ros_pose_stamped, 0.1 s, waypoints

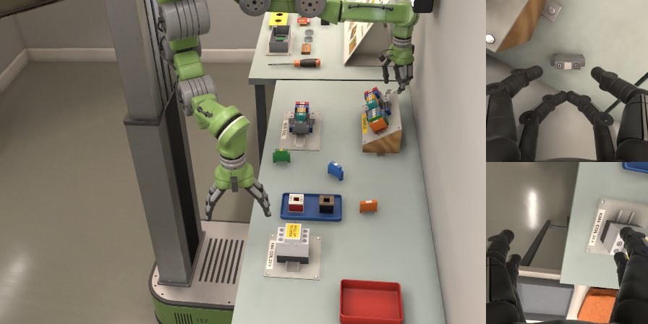R 241 -493 145, 0 0 -100, 98 19 0, 126, tips 18 -74 147, 18 74 147, -18 74 147, -18 -74 147. L 670 254 74, 0 0 -100, -53 85 0, 59, tips 19 37 147, 18 -38 147, -18 -6 146, -18 6 146. Base. Camera 487 -1551 1142, -16 77 -62, 99 15 -7
right_pose: {position: {x: 0.2407, y: -0.4930, z: 0.1455}, orientation: {x: -0.637, y: -0.771, z: 0.000, w: 0.001}}
right_gripper: {position: 0.1261}
right_thumb: {thumb_x: 0.0184, thumb_y: -0.0739, thumb_z: 0.1467}
right_index: {index_x: 0.0184, index_y: 0.0737, index_z: 0.1467}
right_middle: {middle_x: -0.0184, middle_y: 0.0737, middle_z: 0.1467}
right_ring: {ring_x: -0.0184, ring_y: -0.0737, ring_z: 0.1467}
left_pose: {position: {x: 0.6703, y: 0.2540, z: 0.0739}, orientation: {x: 0.274, y: -0.962, z: 0.000, w: 0.001}}
left_gripper: {position: 0.0586}
left_thumb: {thumb_x: 0.0186, thumb_y: 0.0369, thumb_z: 0.1468}
left_index: {index_x: 0.0184, index_y: -0.0377, index_z: 0.1467}
left_middle: {middle_x: -0.0184, middle_y: -0.0056, middle_z: 0.1461}
left_ring: {ring_x: -0.0184, ring_y: 0.0056, ring_z: 0.1464}
base: {forward: 0.0000, left: 0.0000, turn_left: 0.000}

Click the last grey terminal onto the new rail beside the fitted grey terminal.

right_pose: {position: {x: 0.2398, y: -0.4935, z: 0.1454}, orientation: {x: -0.633, y: -0.774, z: 0.000, w: 0.000}}
right_index: {index_x: 0.0184, index_y: 0.0736, index_z: 0.1467}
right_middle: {middle_x: -0.0184, middle_y: 0.0736, middle_z: 0.1467}
right_ring: {ring_x: -0.0184, ring_y: -0.0736, ring_z: 0.1467}
left_pose: {position: {x: 0.6701, y: 0.2535, z: 0.0539}, orientation: {x: 0.269, y: -0.963, z: 0.000, w: 0.001}}
left_gripper: {position: 0.0470}
left_thumb: {thumb_x: 0.0185, thumb_y: 0.0305, thumb_z: 0.1468}
left_index: {index_x: 0.0184, index_y: -0.0310, index_z: 0.1467}
left_middle: {middle_x: -0.0184, middle_y: -0.0066, middle_z: 0.1461}
left_ring: {ring_x: -0.0184, ring_y: 0.0057, ring_z: 0.1465}
base: {forward: -0.0001, left: -0.0001, turn_left: 0.000}
